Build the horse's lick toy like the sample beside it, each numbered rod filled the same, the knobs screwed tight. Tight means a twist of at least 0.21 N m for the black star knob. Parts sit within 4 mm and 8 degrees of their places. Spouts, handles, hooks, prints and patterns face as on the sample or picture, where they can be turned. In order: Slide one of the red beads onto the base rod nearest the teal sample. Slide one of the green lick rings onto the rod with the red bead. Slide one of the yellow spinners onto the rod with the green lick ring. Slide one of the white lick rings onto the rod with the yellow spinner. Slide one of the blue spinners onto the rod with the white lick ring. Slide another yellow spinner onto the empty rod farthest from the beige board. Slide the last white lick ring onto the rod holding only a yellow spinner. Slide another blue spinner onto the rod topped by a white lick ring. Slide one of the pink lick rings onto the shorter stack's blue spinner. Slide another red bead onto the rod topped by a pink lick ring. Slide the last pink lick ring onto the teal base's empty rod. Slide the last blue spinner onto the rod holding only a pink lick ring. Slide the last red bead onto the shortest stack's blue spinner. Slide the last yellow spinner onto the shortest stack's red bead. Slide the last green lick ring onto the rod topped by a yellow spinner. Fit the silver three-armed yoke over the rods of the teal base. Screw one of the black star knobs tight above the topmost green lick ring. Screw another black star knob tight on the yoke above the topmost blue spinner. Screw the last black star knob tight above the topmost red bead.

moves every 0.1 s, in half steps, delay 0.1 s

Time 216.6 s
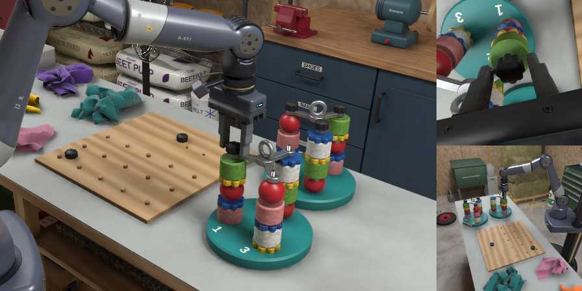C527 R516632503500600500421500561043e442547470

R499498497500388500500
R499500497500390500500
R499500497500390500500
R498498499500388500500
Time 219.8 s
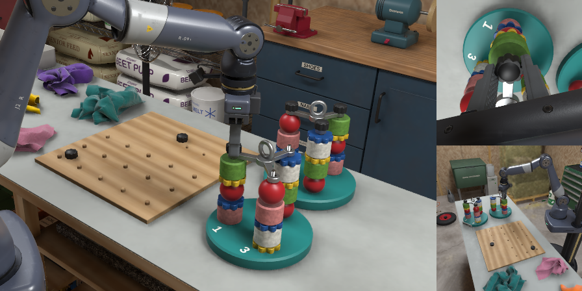C527 R516632503499600500513500599030e442547470

R499498497500610500500
R499498497500610500500
R499498497500610500500
R501498498500610500500
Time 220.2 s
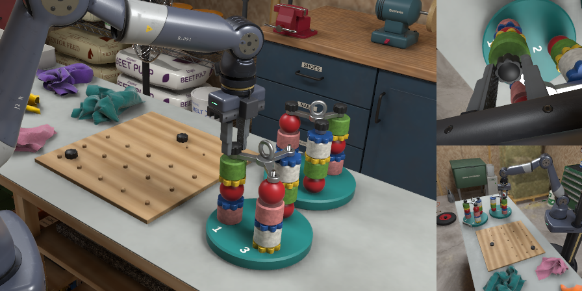C527 R516632502500600500582500557030e442547470

R501498498500612500500
R501498498500612500500
R501498498500608500500
R501498498500610500500
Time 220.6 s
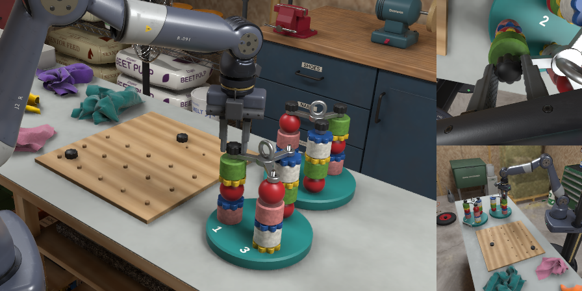C527 R516632502500600500597500477030e441547470

R501498498500610500500
R501498498500614500500
R499500497500458500500
R499500497
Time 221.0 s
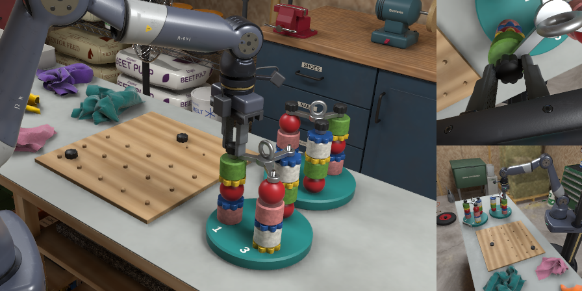C527 R516632503500600500559500419031e441547470

hold
hold
hold
R499500497500508500500
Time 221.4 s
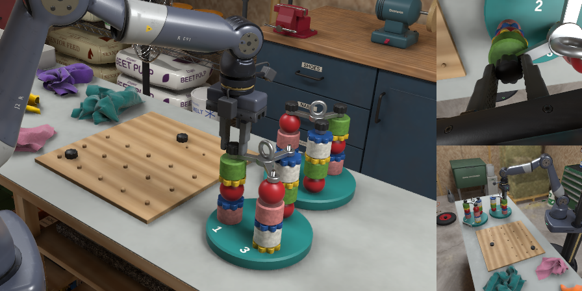C527 R516632503500600500585500448031e441547470

R499500497500514500500
hold
R499500497500504500500
hold
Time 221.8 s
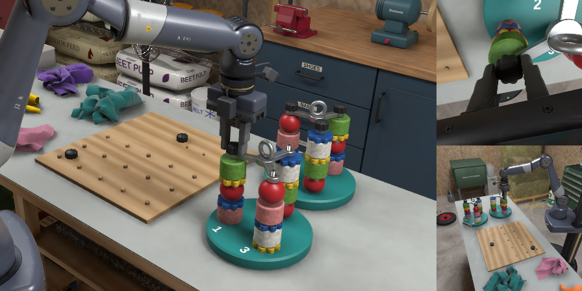C527 R516632503500600500582500443031e441547470

hold
R499500497500522500500
R499500497500540500500
R499500497500530500500
R499500497500512500500
